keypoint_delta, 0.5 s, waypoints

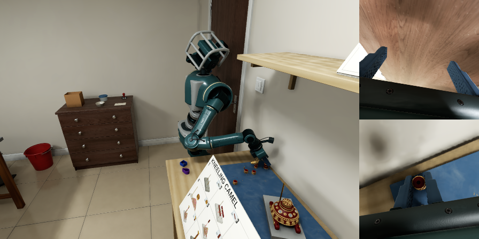R 470 677 892, 58 81 0, -2 1 -100, 21. L 243 325 1813, 77 55 32, 37 3 -93, 110. Base. Camera 733, -1 41 91, 100 3 0

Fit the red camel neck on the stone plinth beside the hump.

R493422446488500405468500454 L500500500 B500500500
